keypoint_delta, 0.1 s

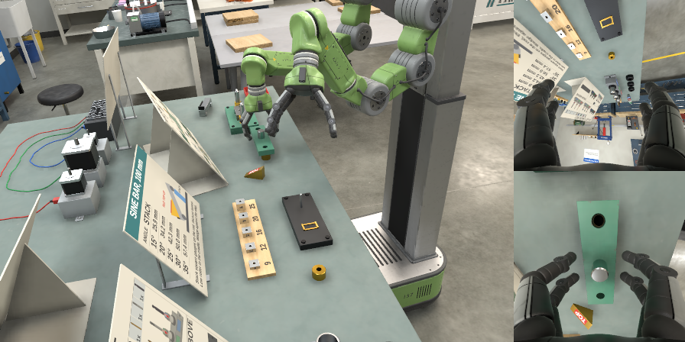R -44 674 1308, 0 100 0, 99 0 17, 66, tips 19 -41 147, 18 41 147, -18 41 147, -18 -41 147. L 66 452 875, -14 77 -63, 98 0 -22, 126, tips 18 74 147, 18 -74 147, -18 -74 147, -18 74 147. Base. Camera 737, -5 54 84, 100 8 0

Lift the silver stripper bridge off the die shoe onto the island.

R496461511504499501495499499t500502499i500496499m500496499r500504500 L500500500 B500500500
